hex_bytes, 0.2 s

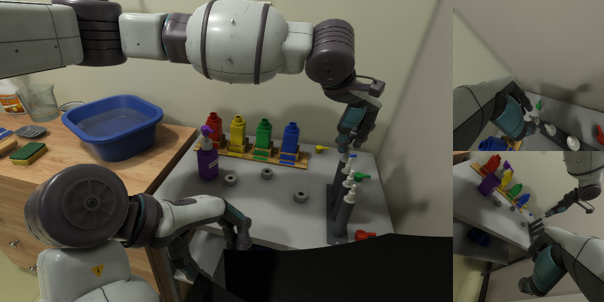R -19 395 248, 35 92 -17, 68 -12 72, 50, tips 22 23 154, 30 93 155, 6 93 154. L 290 335 517, 1 100 0, -83 0 -56, 25, tips 22 -35 153, 30 -80 155, 6 -81 154. Base. Camera 1306, -1 57 82, 100 2 0

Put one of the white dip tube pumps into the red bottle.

80080080080080080094980080080080080080080080080080F7F785D7E980F7FFCB4800800800800800800800800800800800800
